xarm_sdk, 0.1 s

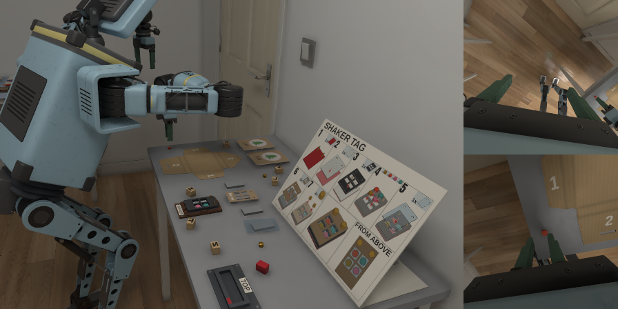R 340 -115 52, 1 0 -100, -41 -91 -1, 28. L 467 242 256, 0 0 -100, 0 -100 0, 110. Base. Camera -419 -1244 622, 63 64 -43, 72 -69 4
right.set_servo_cartesian([340.3, -114.6, 51.5, -179.5, -0.6, -24.0])
right.set_gripper_position(213)
left.set_servo_cartesian([467.3, 242.5, 255.8, 180.0, 0.0, 0.1])
left.set_gripper_position(850)
base.move(0.0, 0.0, 0.0)

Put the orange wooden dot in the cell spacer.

right.set_servo_cartesian([339.5, -115.1, 44.5, -179.7, -0.4, -24.0])
left.set_servo_cartesian([467.4, 242.6, 255.7, 180.0, 0.0, 0.1])
base.move(-0.1, -0.2, 0.0)
